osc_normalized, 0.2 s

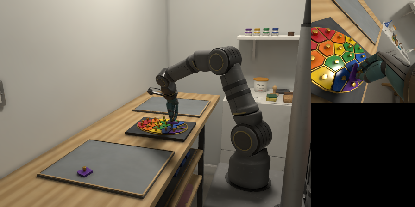R 414 -271 78, -1 16 -99, -16 -97 -16, 4, tips 13 29 105, 19 46 105, 5 46 106. Base. Camera 37 919 512, 34 -90 -28, -94 -35 -2

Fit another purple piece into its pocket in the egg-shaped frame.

[-0.092, -0.138, -0.002, 0.012, 0.080, -0.408, 1.00, 0.000, 0.000, 0.000, 0.000, 0.000, 0.000, 0.000, 0.000, 0.000, 0.000, 0.000, 0.000]
